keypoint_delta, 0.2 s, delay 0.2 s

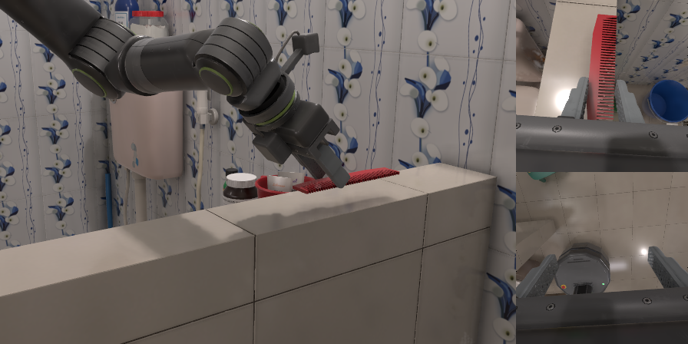R -531 145 75, 0 100 0, -82 0 -58, 110. L 93 193 728, 57 72 40, 57 0 -82, 32. Camera 1244, 0 26 97, 100 -1 0

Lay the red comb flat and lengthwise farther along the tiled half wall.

R500500500499500500499501500 L417501454498499501505500495
